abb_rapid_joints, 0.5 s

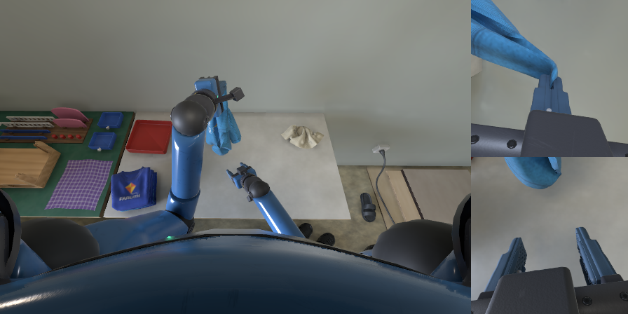R joints -29 -12 95 2 -32 -3, 466 2 140, 67 39 -63, 50 -86 0, 63. L joints -22 13 138 -7 -85 108, 559 47 546, 89 -24 -40, 44 14 89, 3. Torso joints 838. Base. Camera 95 1 964, 47 0 -88, 1 -100 0
T_ROB_R: MoveAbsJ [-28.8,-12.2,94.8,2.1,-32.0,-2.8], vmax, fine, tool0;
T_ROB_R: g_MoveTo 63.0;
T_ROB_L: MoveAbsJ [-22.4,13.0,137.8,-7.0,-84.7,107.8], vmax, fine, tool0;
T_ROB_L: g_MoveTo 2.7;
Set_torso [837.5];
Set_base [0.0,0.0,0.0];

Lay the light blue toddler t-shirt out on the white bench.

T_ROB_R: MoveAbsJ [-18.9,-6.5,90.6,28.7,-41.3,-39.2], vmax, fine, tool0;
T_ROB_R: g_MoveTo 56.0;
T_ROB_L: MoveAbsJ [-22.5,13.0,137.9,-7.0,-84.7,107.9], vmax, fine, tool0;
T_ROB_L: g_MoveTo 4.3;
